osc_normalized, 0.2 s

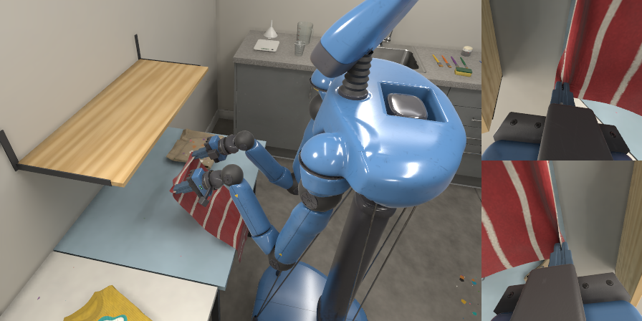R 549 -137 1006, 88 0 -47, 47 0 88, 3. L 549 67 1005, 88 0 -47, -47 0 -88, 2. Base. Camera 158 892 1851, 15 -77 -62, -98 -22 2

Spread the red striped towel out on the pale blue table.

[0.000, 0.000, 0.000, 0.000, 0.000, 0.000, 1.00, 0.000, 0.000, 0.000, 0.000, 0.000, 0.000, 0.99, 0.093, 0.000, 0.000]
